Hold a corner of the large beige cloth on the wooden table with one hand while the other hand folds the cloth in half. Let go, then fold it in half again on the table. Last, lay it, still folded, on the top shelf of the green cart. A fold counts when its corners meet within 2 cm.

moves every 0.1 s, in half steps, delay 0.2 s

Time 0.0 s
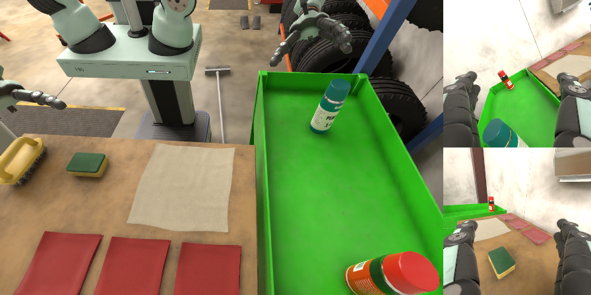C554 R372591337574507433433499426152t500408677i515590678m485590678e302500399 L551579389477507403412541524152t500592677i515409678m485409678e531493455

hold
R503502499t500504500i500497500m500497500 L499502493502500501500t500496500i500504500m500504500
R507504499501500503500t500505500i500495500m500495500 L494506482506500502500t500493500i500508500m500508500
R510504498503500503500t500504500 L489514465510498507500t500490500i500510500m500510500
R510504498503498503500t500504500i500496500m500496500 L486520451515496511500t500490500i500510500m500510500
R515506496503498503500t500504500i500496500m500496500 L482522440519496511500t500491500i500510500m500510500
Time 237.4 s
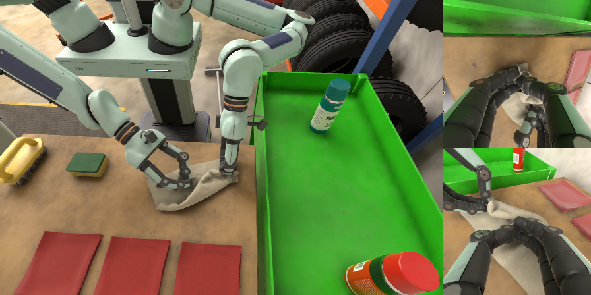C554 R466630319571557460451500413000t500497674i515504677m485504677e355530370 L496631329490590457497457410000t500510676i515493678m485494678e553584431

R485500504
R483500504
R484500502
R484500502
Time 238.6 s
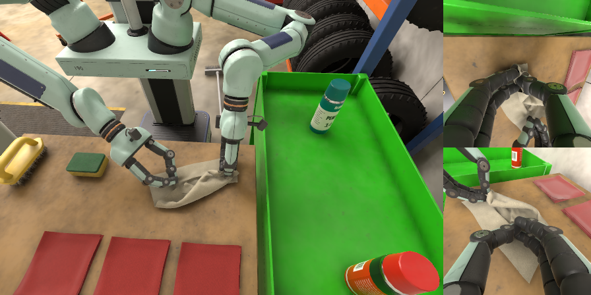C554 R456630321571557460451500413000t500497674i515504677m485504677e345529370 L496631329490590457497457410000t500510676i515493678m485494678e553584431

hold
hold
hold
hold
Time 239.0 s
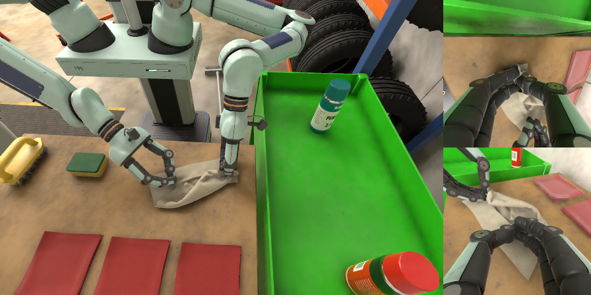C554 R455630321571557460451500413000t500497674i515504677m485504677e344529370 L496631329490590457497457410000t500510676i515493678m485494678e553584431

hold
hold
hold
hold
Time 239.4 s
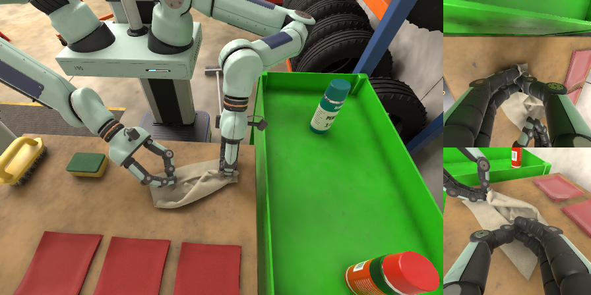C554 R455630321571557460451500413000t500497674i515504677m485504677e344529370 L496631329490590457497457410000t500510676i515493678m485494678e553584431

hold
hold
hold
hold
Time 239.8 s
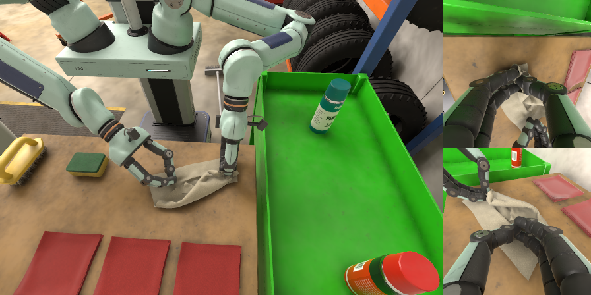C554 R455630321571557460451500413000t500497674i515504677m485504677e344529370 L496631329490590457497457410000t500510676i515493678m485494678e553584431

hold
hold
hold
hold
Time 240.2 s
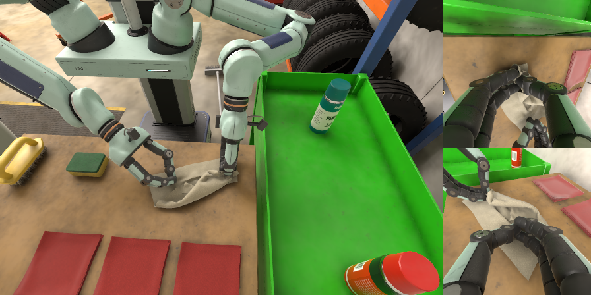C554 R455630321571557460451500413000t500497674i515504677m485504677e344529370 L496631329490590457497457410000t500510676i515493678m485494678e553584431

hold
hold
hold
hold
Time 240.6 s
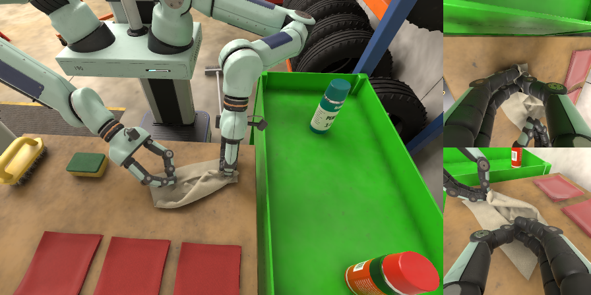C554 R455630321571557460451500413000t500497674i515504677m485504677e344529370 L496631329490590457497457410000t500510676i515493678m485494678e553584431

hold
hold
hold
hold
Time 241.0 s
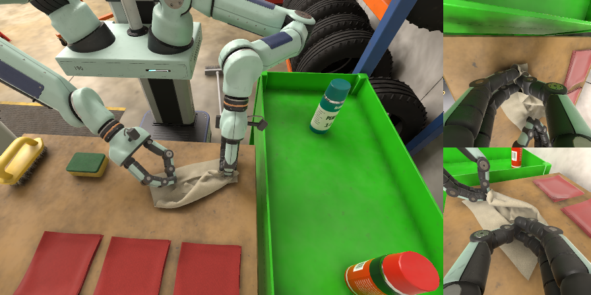C554 R455630321571557460451500413000t500497674i515504677m485504677e344529370 L496631329490590457497457410000t500510676i515493678m485494678e553584431

hold
hold
hold
hold
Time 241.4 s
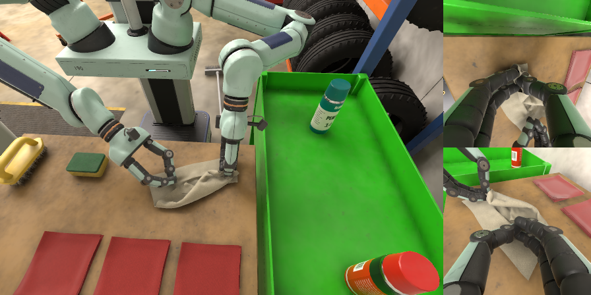C554 R455630321571557460451500413000t500497674i515504677m485504677e344529370 L496631329490590457497457410000t500510676i515493678m485494678e553584431

hold
hold
hold
hold
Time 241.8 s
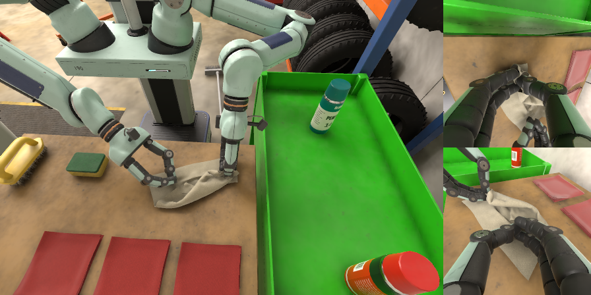C554 R455630321571557460451500413000t500497674i515504677m485504677e344529370 L496631329490590457497457410000t500510676i515493678m485494678e553584431

R500494500
R503486499
R510478498
R517474496
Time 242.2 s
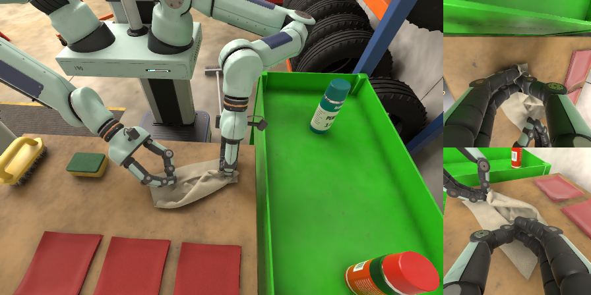C554 R455629321571557460451500413000t500497674i515504677m485504677e344529370 L496631329490590457497457410000t500510676i515493678m485494678e553584431

R531480494
R543488490t500510495i500491495m500490496
R548496490t500506497i500494497m500494498
R546498489t500503498i500497498m500497498
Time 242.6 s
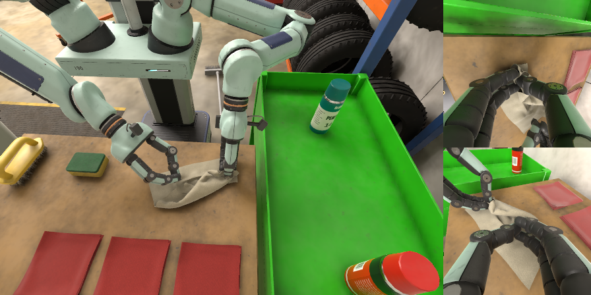C554 R460625320571557460451500413000t500497674i515504677m485504677e347526371 L496631329490590457497457410000t500510676i515493678m485494678e553584431

R539504491t500499499i500499499m500499499
R529510493t500497500i500502500m500502500 Le496510498
R518514494
R509516495
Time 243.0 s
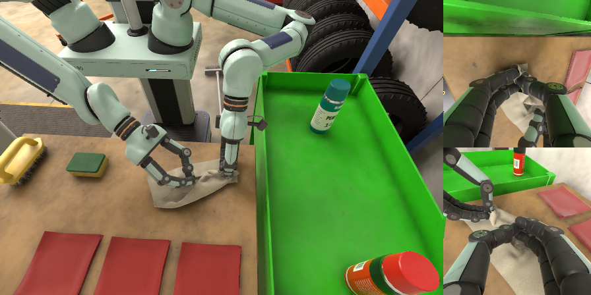C554 R469625318571558460451500413000t500494674i515505677m485505677e356527371 L496631329490590457497457410000t500510676i515493677m485494678e553584431

R504518500t500499501i500500501m500500501
R503516499t500509497i500492497m500492497
R497512501t500519490i500484492m500484492
R494510504t500524486i500480489m500480489
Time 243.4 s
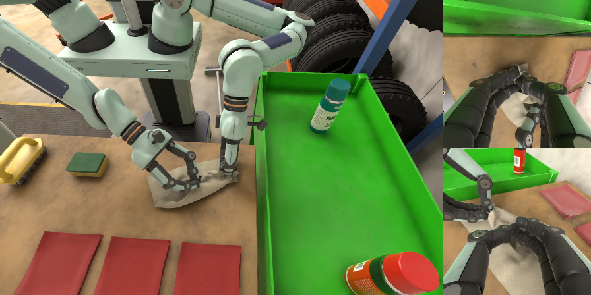C554 R471628317571558460451500413000t500493674i515506677m485506677e359530370 L496631329490590457497457410000t500510676i515493677m485494678e553585431

R491506505
R489504504
R487502505i500481490
R486502507
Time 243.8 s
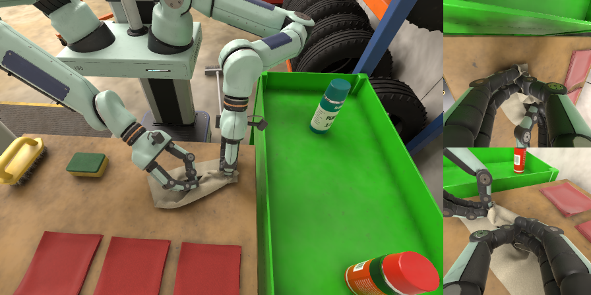C554 R470630318571557460451500413000t500497673i515504677m485504676e358531370 L496631329490590457497457410000t500510676i515493677m485494678e553585431

R486502507e495492502
R486502507
R488502508
R487502505
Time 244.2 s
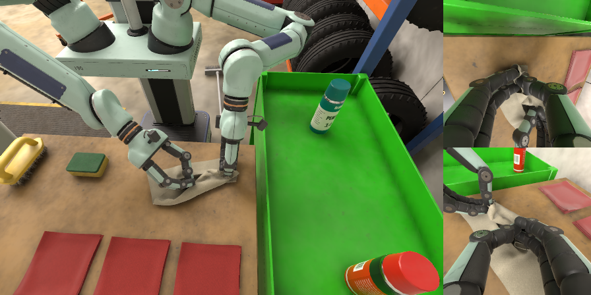C554 R468630319571557460451500413000t500497673i515504677m485504676e356530370 L496631329490590457497457410000t500510676i515493677m485494678e553585431

R487502505
R486502507
R486504507
R487502505
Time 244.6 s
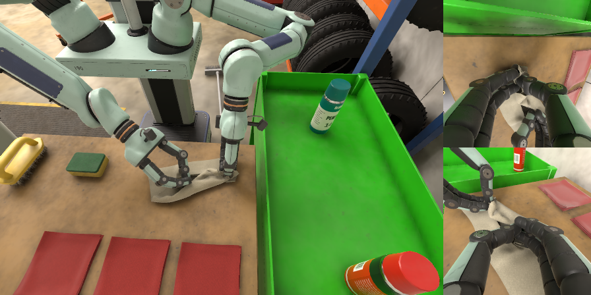C554 R465630321571557460451500413000t500497673i515504677m485504676e354529370 L496631329490590457497457410000t500510676i515493678m485494678e553585431

R487502505
R486502507
R486502507
R484502506
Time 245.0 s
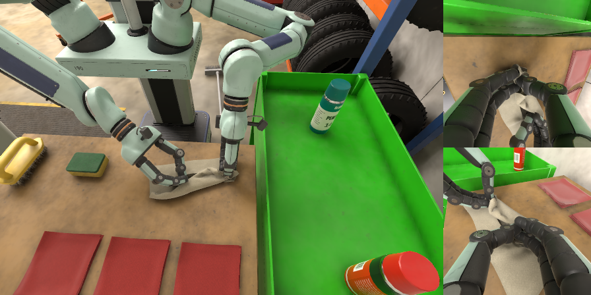C554 R463630322571557460451500413000t500497673i515504677m485504676e352529370 L496631329490590457497457410000t500510676i515493678m485494678e553585431

R487504505
R487504505
R489502504
R492502503
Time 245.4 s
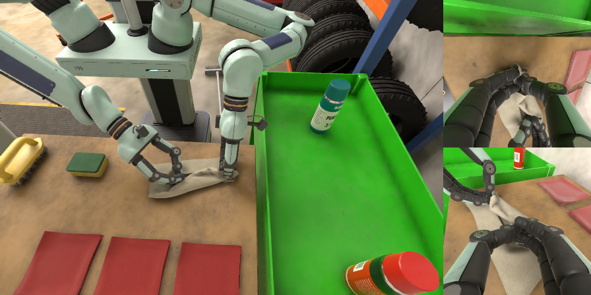C554 R460630323571557460451500413000t500497673i515504677m485504676e350528370 L496631329490590457497457410000t500510676i515493678m485494678e553585431

hold
hold
R496504500
R493504501
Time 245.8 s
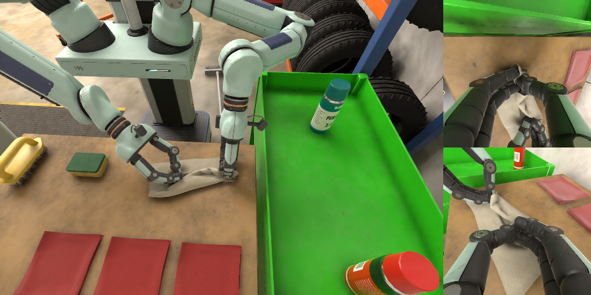C554 R459630324571557460451500413000t500497673i515504677m485504676e348528370 L496631329490590457497457410000t500510676i515493678m485494678e553585431

R489502500
R487502501
R485504500
R485504500
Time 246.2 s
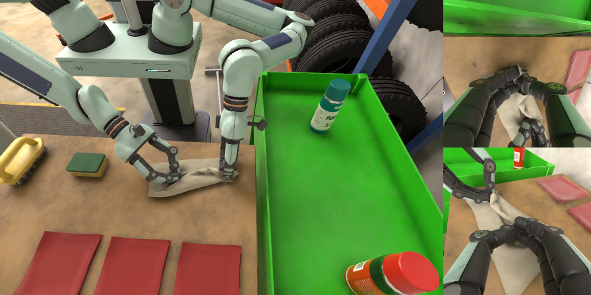C554 R458630324571557460451500413000t500497673i515504677m485504676e347528370 L496631329490590457497457410000t500510676i515493678m485494678e553585431

R483502499
R483502499
R483504499
R485504500
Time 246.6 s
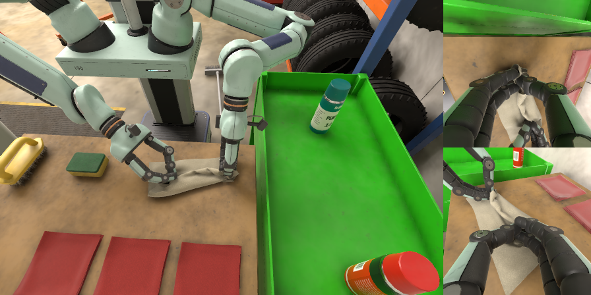C554 R455630324571557460451500413000t500497673i515504677m485503676e345528370 L496631329490590457497457410000t500510676i515493678m485494678e553585431

R485504500
R485504500
R483504499
R483504499
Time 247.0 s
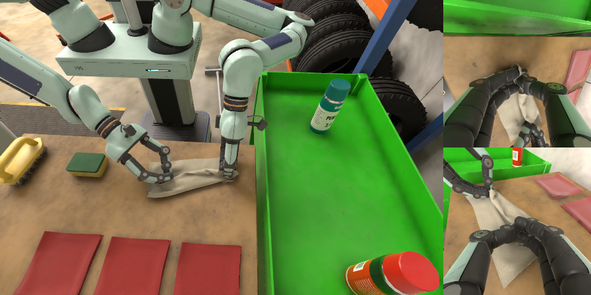C554 R452630324571557460451500413000t500497673i515504677m485503676e342528370 L496631329490590457497457410000t500510676i515493678m485494678e553585431

R483504499t500521488
R484504502
R484504502
R485504500
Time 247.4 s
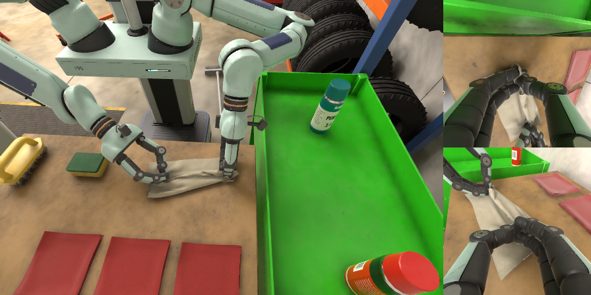C554 R449630324571557460451500413000t500497673i515504677m485503676e339528370 L496631329490590457497457410000t500510676i515493678m485494678e553585431

R486504498
hold
R492504499
hold
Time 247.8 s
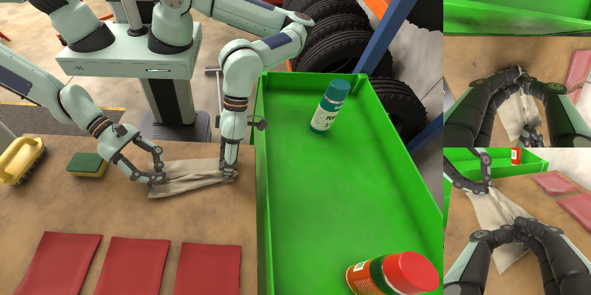C554 R447630324572557460451500413000t500497674i515504677m485503676e336528370 L496631329490590457497457410000t500510676i515493678m485494678e553585431

hold
hold
hold
hold
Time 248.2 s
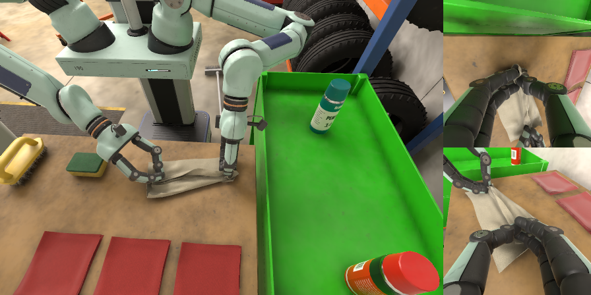C554 R447630324572557460451500413000t500497674i515504677m485503676e336528371 L496631329490590457497457410000t500510676i515493678m485494678e553585431

hold
hold
hold
hold
